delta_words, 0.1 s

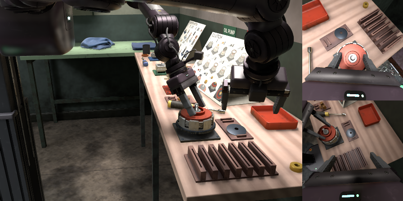R 240 254 617, 12 84 52, 98 0 -22, 110. L 141 332 798, 45 85 -28, -54 1 -84, 66. Base. Camera 388, 0 36 93, 100 1 0

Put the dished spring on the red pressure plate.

R right 0 L right 1 up 8 tipaway 0 B500500500
